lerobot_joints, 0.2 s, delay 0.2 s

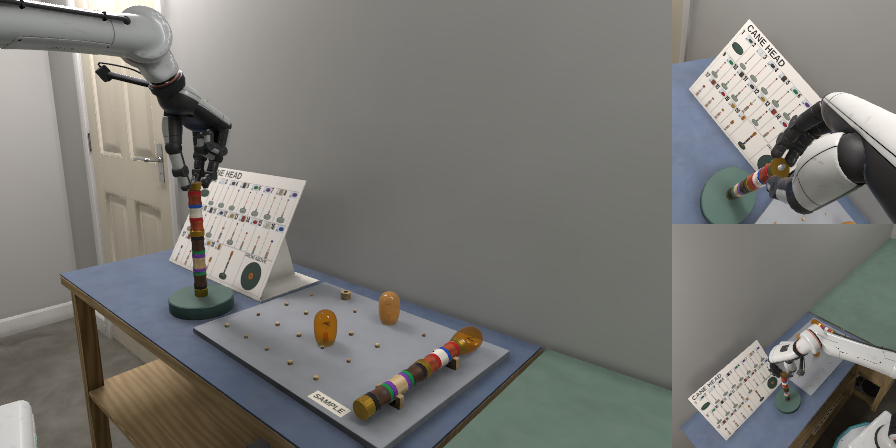R joints -28 -6 94 -14 66 -23, 517 282 286, -2 0 -100, 84 54 -2, 23, tips 21 45 176, 34 89 178, 9 90 178, -14 58 81, -31 59 73. Torso joints 328. Base. Camera 220 -689 429, 54 80 -24, 83 -56 0
{"j1.pos": -28.0, "j2.pos": -6.4, "j3.pos": 94.1, "j4.pos": -14.2, "j5.pos": 66.0, "j6.pos": -23.3, "grip.pos": 17, "thumb_x.pos": 21.4, "thumb_y.pos": 44.7, "thumb_z.pos": 176.4, "index_x.pos": 34.0, "index_y.pos": 89.3, "index_z.pos": 177.7, "middle_x.pos": 8.7, "middle_y.pos": 89.7, "middle_z.pos": 177.7, "ring_x.pos": -14.0, "ring_y.pos": 58.2, "ring_z.pos": 80.8, "little_x.pos": -30.9, "little_y.pos": 58.9, "little_z.pos": 73.3, "t1.pos": 328.1, "forward.pos": 0.0, "left.pos": 0.0, "turn_left.pos": 0.0}

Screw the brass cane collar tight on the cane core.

{"j1.pos": -38.2, "j2.pos": -5.3, "j3.pos": 93.2, "j4.pos": -44.0, "j5.pos": 74.5, "j6.pos": 20.1, "grip.pos": 6, "thumb_x.pos": 23.1, "thumb_y.pos": 56.2, "thumb_z.pos": 173.5, "index_x.pos": 32.9, "index_y.pos": 83.3, "index_z.pos": 176.0, "middle_x.pos": 8.5, "middle_y.pos": 84.6, "middle_z.pos": 175.6, "ring_x.pos": -14.4, "ring_y.pos": 60.8, "ring_z.pos": 79.0, "little_x.pos": -30.4, "little_y.pos": 58.8, "little_z.pos": 73.2, "t1.pos": 328.1, "forward.pos": 0.0, "left.pos": -0.1, "turn_left.pos": 0.0}
